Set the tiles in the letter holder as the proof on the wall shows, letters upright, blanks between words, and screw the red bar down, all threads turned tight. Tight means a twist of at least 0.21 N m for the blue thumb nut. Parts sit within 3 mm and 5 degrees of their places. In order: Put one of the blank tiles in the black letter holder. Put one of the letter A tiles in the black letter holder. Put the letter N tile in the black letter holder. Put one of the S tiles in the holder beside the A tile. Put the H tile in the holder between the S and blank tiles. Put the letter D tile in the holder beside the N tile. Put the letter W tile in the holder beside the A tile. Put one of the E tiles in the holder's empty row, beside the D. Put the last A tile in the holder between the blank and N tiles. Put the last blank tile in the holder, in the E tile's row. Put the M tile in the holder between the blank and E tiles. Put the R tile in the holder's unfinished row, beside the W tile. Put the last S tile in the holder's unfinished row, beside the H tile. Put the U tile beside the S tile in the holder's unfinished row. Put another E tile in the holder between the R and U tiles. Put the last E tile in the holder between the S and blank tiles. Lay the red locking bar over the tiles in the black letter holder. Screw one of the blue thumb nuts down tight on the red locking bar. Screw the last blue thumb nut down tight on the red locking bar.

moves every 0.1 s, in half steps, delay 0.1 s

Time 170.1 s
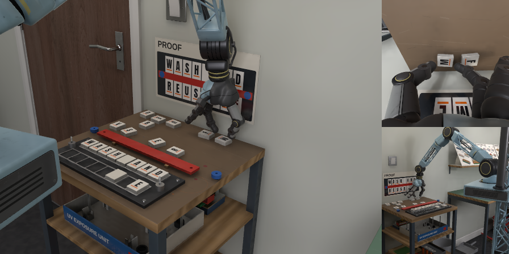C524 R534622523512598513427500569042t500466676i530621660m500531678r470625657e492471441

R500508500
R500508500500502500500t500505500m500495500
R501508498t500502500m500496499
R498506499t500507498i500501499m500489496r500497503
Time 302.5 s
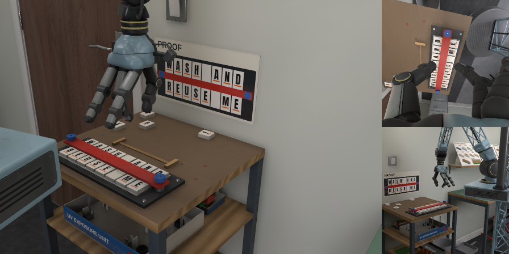C524 R478583459500600500452500412040t500467676i530624657m500530678r470622659e408428423

R531560476500468500500t500502500m500498500e538528550
R534568475500466500500t500509498i500496503m500488497r500501499e526544571
R531574476500468500500t500501500i500499500m500498500r500503497e531550573
R531574476500470500500i500504497m500503501r500505496e555542557
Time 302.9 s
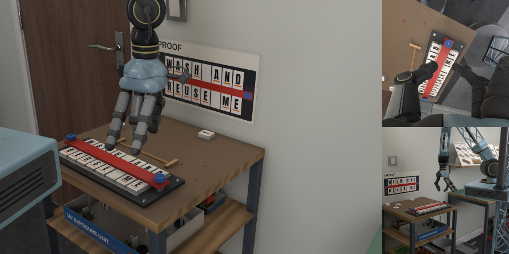C524 R485598454500600499474499403026t500473675i530619662m500522676r470620661e416436436

R531572476502472501500i500505496r500505496e570534541
R525572480503478499500i500505496e575532534
R516560487501486498500e561526526
R509538495r500501499e539516516
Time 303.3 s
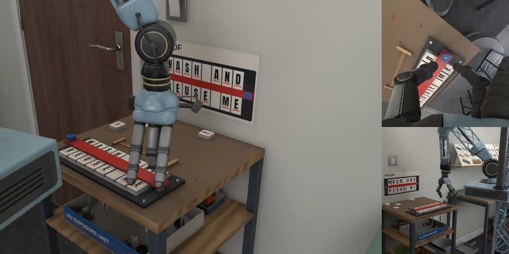C524 R490613450500600500491500400035t500470676i530624658m500528678r470623658e430443444

R503518499e519508507
R500506500i500502498e506504502
hold
hold
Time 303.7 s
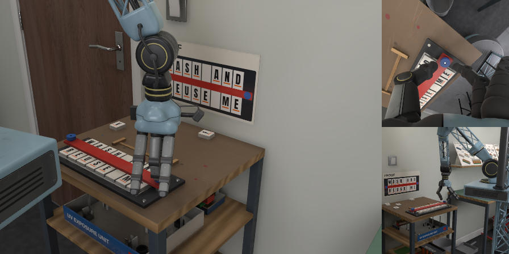C524 R491615450500600500491500400035t500470676i530623659m500528678r470623658e432445445

R500500500
R500504500
R500510500
R500514500
R503516499
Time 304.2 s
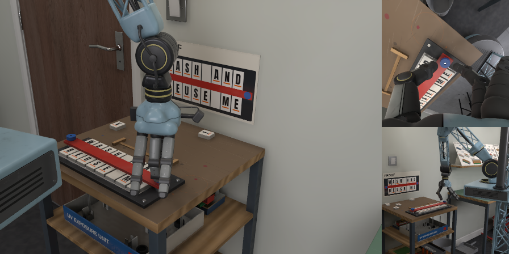C524 R490617450500600500491500400035t500470676i530623659m500528678r470623658e434446446

R503514499
R500510500
hold
R500502500
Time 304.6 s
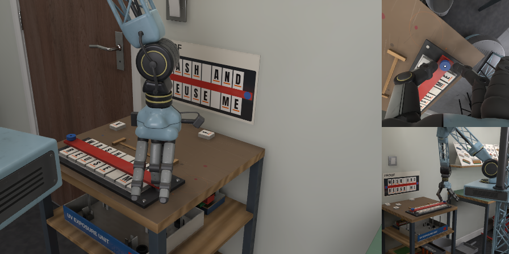C524 R491619450500600500491500400035t500470676i530623659m500528678r470623658e435447447

hold
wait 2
Rt500501500i500502498m500499500
R500498500t500504500m500495500
hold
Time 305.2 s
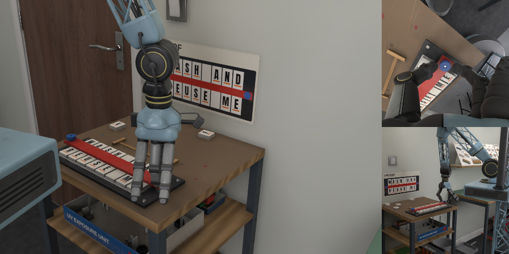C524 R491620450500600500491500400034t500470676i530622659m500528678r470623658e436447447

R500502500500502500500t500504500m500495500
R501502498500516500500t500504500m500495500
R500502500500534500500t500504500m500495500
R498500499500544500500t500504499m500494498r500501499
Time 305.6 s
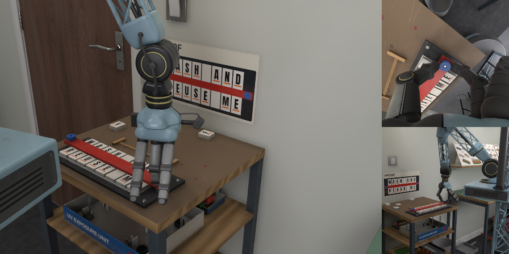C524 R491620450500600500483500402025t500474676i530622660m500523678r470623658e434448448

R498500499500544500500t500513495i500499500m500480491r500498502
R500500500500542500500t500521491i500496504m500467484r500494505
R500500500500540500500t500524490i500493506m500465483r500492507
R502498501500526500500t500522491i500493505m500468485r500491507
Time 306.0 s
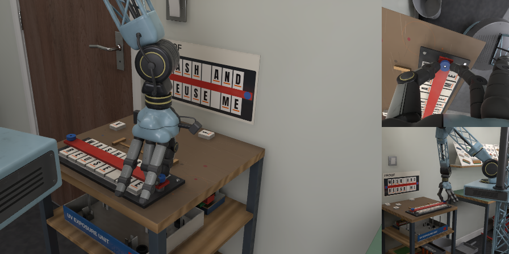C524 R490620450500600500456500410020t500476675i530618663m500520677r470620661e432450450

Rt500522491i500493505m500467484r500493505
Rt500523490i500493505m500465482r500495504
Ri500493504r500496503
R500500500500504500500
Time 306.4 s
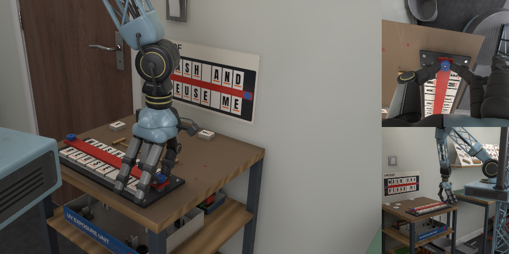C524 R491620450500600500446500416019t500477675i530609669m500520677r470611669e431450451

R500500500500516500500
R500500500500528500500i500495503
R500500500500534500500i500493503
R500500500500532500500
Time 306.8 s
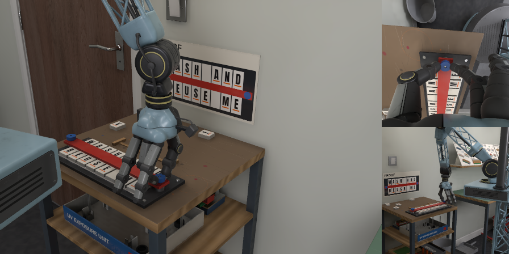C524 R491620450500600500436500423020t500477675i530603673m500520677r470608670e429451452

R501500498500522500500
Ri500496502
hold
hold
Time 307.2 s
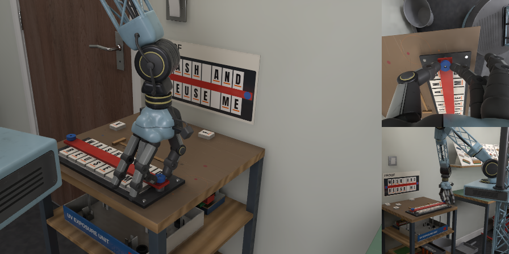C524 R491620450500600500428500431020t500477675i530596676m500520677r470608670e428451452

Rt500512496i500501500m500481493
R500498500t500501500i500502499m500499500
Rt500499500m500501500
hold
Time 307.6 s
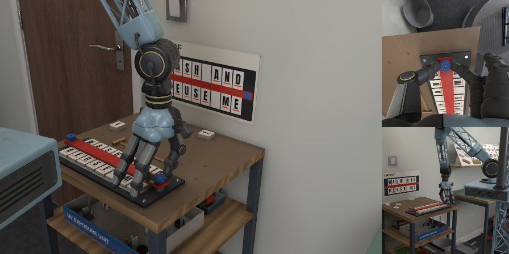C524 R491619450500600500428500431023t500476675i530596676m500522678r470608670e428451452

Rt500499499m500500499
R500496500
R501480498t500495500i500502499m500504500r500501499e483492493
R498464499t500490501i500515492m500510500r500508494
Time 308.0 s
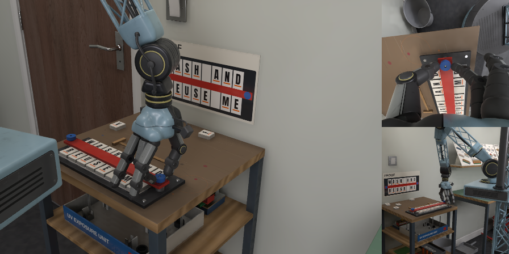C524 R491618450500600500427500432027t500474675i530597675m500524677r470608670e427451452

R489448506t500491501i500517490r500507495
R481436516i500516490r500514489
R469424524i500514489
R460416529i500511491r500509493
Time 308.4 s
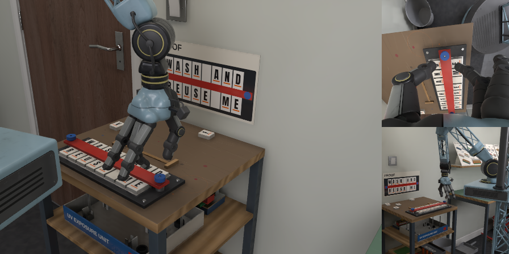C524 R487604453500600500427500432044t500466676i530617663m500533678r470616664e416443444

R456412534r500509492
R456412534i500504497r500505496e437456432
R460420529r500503497
R475442518499500502500
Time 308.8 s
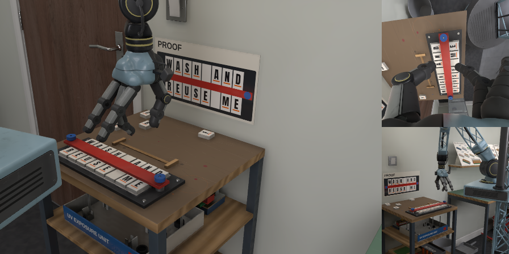C524 R478586460501600501427501432045t500465676i530625657m500533678r470624658e402433429

R487468510
R498488506
hold
hold
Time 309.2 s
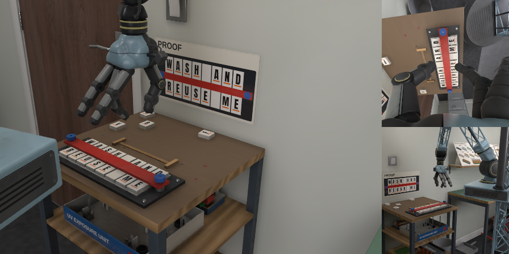C524 R476581461500600500427500432045t500465676i530625657m500533678r470624657e400431426

R500500500
hold
hold
hold
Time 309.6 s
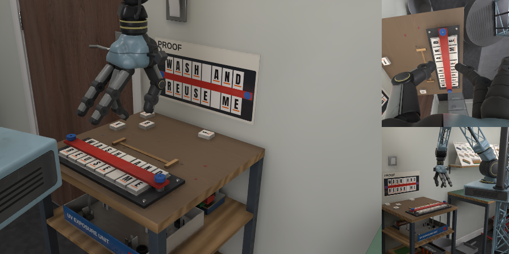C524 R476581461500600500427500432045t500465676i530625657m500533678r470624657e400431426

hold
hold
hold
hold
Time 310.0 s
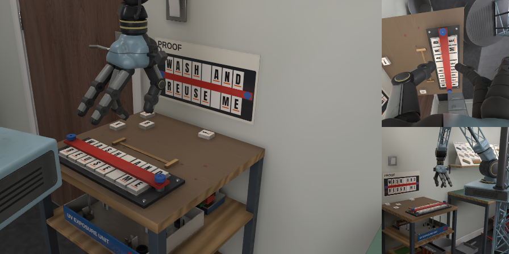C524 R476581461500600500427500432045t500465676i530625657m500533678r470624657e400431426

done
